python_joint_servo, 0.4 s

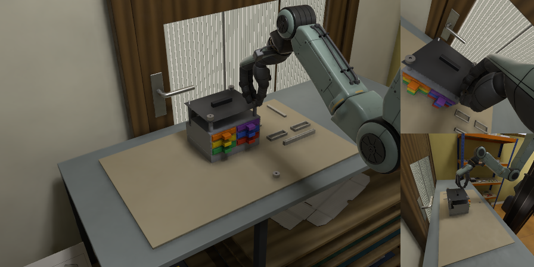R joints -7 7 113 4 -85 -5, 590 91 162, -3 0 -100, 97 22 -3, 9, tips 19 41 149, 31 69 150, 8 69 150, -13 51 68. Torso joints 828. Base. Camera -287 491 654, 82 -22 -53, -29 -95 -6
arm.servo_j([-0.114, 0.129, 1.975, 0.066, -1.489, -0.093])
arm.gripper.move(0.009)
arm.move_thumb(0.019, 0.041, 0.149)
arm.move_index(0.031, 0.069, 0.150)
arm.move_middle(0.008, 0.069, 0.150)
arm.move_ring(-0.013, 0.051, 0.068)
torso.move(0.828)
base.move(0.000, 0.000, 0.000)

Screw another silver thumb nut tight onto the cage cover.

arm.servo_j([-0.064, 0.140, 1.960, 0.129, -1.492, -0.184])
arm.gripper.move(0.011)
arm.move_thumb(0.019, 0.041, 0.148)
arm.move_index(0.031, 0.071, 0.150)
arm.move_middle(0.008, 0.071, 0.150)
